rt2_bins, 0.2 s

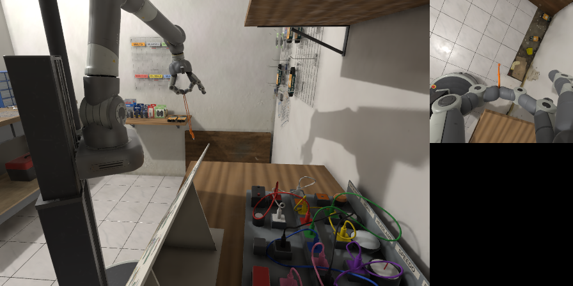R 450 383 1149, 19 19 -96, 98 -10 18, 0, tips 0 -14 158, 30 95 176, 0 4 161, -30 95 176. Base. Camera 87 -882 1336, 37 87 -34, 92 -39 0

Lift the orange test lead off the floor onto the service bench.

0 128 128 128 128 128 128 255 128 128 128 128 128 128 128 128 128 128 128 128 128 128 128
